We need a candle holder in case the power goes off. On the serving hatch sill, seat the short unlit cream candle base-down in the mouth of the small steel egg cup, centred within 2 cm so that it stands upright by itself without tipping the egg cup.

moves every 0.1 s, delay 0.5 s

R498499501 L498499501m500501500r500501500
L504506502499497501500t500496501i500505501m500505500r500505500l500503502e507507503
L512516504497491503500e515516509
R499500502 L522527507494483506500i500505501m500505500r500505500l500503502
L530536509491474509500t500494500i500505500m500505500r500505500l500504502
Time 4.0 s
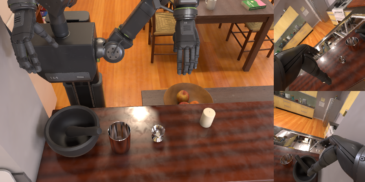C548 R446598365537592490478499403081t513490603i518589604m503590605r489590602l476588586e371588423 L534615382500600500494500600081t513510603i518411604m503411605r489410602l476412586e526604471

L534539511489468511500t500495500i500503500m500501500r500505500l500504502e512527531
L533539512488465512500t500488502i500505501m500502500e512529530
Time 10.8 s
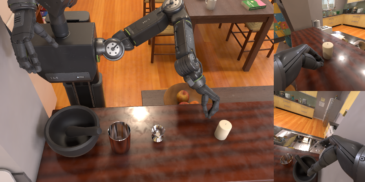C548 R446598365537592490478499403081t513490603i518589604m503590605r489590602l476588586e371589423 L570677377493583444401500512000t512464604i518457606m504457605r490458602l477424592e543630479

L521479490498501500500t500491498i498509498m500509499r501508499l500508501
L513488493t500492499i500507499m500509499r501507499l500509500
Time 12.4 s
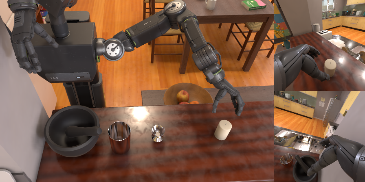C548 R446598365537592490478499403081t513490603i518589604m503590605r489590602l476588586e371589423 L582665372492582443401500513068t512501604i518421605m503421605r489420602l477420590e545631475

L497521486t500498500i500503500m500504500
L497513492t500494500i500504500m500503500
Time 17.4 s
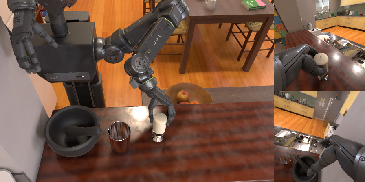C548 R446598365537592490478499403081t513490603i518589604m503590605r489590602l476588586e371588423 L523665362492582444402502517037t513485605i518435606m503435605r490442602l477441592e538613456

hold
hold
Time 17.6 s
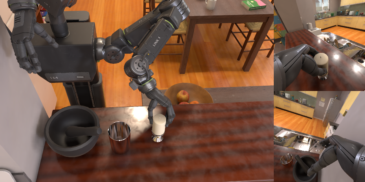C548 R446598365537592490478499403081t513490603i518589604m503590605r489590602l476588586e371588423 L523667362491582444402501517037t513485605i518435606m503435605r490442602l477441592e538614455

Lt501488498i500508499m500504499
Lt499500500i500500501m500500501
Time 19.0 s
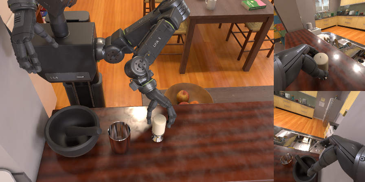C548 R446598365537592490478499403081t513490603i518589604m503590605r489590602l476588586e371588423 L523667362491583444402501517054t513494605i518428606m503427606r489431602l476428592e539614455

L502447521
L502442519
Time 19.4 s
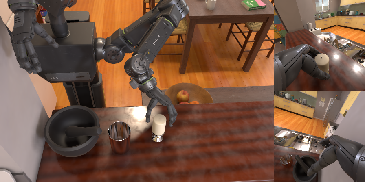C548 R446598365537592490478499403081t513490603i518589604m503590605r489590602l476588586e371588423 L523665363491583444402501517069t513502605i518419606m503420606r489420602l477422590e537613456

L499462507
L498477504
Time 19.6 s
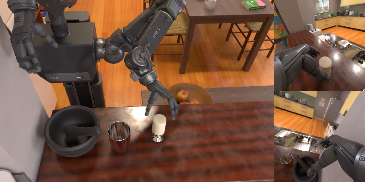C548 R446598365537592490478499403081t513490603i518589604m503590605r489590602l476588586e371588423 L523658366491582444402501517076t513505605i518417606m503417606r489417602l477420590e535610461

L498489503
hold
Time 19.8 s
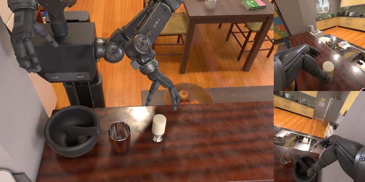C548 R446598366537592490478499403081t513490603i518589604m503590605r489590602l476588586e371588423 L524649369491582444402501517076t513505605i518417606m503417606r489417602l477419589e533610467

hold
hold
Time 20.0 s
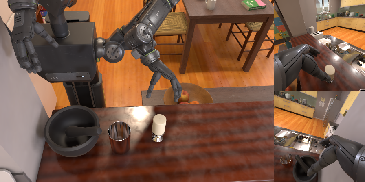C548 R446598365537592490478499403081t513490603i518589604m503590605r489590602l476588586e371589423 L524641370491582444402501517076t513505605i518417606m503417606r489417602l477419589e532609469

hold
hold
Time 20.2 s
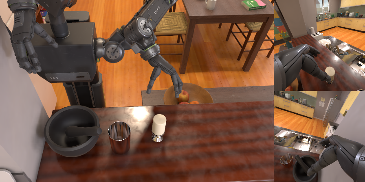C548 R446598365537592490478499403081t513490603i518589604m503590605r489590602l476588586e371589423 L524638371491583444402501517076t513505605i518417606m503417606r489417602l477419589e531608470

hold
hold
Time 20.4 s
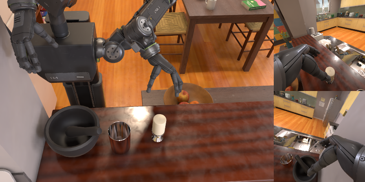C548 R446598365537592490478499403081t513490603i518589604m503590605r489590602l476588586e371589423 L524637371491583444402501517076t513505605i518417606m503417606r489417602l477419589e531608471

L499499501
hold
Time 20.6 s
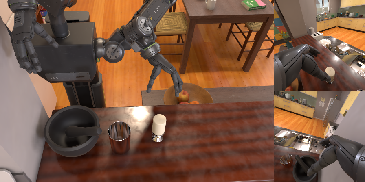C548 R446598365537592490478499403081t513490603i518589604m503590605r489590602l476588586e371589423 L524637371491582444402501517076t513505605i518417606m503417606r489417602l477419589e531608471

hold
hold
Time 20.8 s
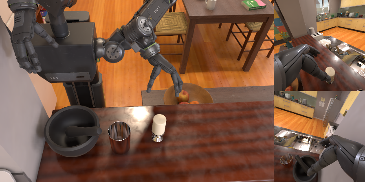C548 R446598365537592490478499403081t513490603i518589604m503590605r489590602l476588586e371589423 L524637371491582444402501517076t513505605i518417606m503417606r489417602l477419589e531608471

hold
hold
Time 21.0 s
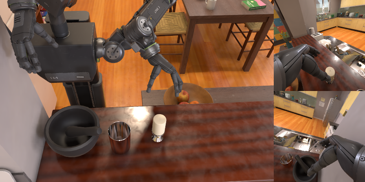C548 R446598365537592490478499403081t513490603i518589604m503590605r489590602l476588586e371589423 L524637371491582444402501517076t513505605i518417606m503417606r489417602l477418589e531608471

done
